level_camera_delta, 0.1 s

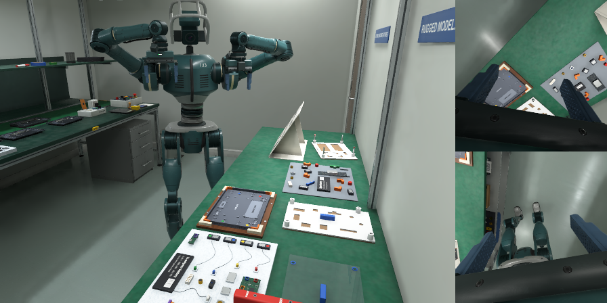R -284 151 1408, 0 100 0, -99 0 -16, 110. L 49 190 1474, 0 100 0, 95 0 30, 91. Base. Camera 616, 0 32 95, 100 0 0

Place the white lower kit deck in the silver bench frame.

R500500500 L542523502500464500465
